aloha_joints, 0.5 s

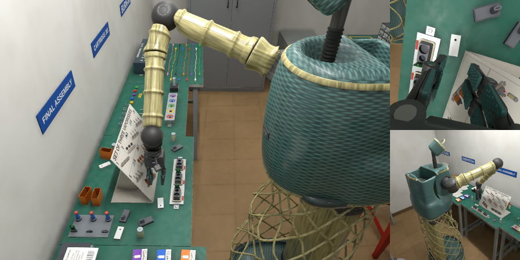R joints 112 28 34 119 -92 -42 -2, 595 -143 137, -1 0 -100, 99 -12 -1, 38. Torso joints 814. Base. Camera 535 809 1104, -9 -79 -60, -99 11 0
[1.955, 0.495, 0.588, 2.072, -1.610, -0.726, -0.031, 0.34, 0.814, 0.000, 0.000, 0.000]

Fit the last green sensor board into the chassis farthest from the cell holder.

[1.885, 0.355, 0.721, 1.834, -1.406, -0.797, -0.169, 0.34, 0.814, 0.000, 0.000, 0.001]
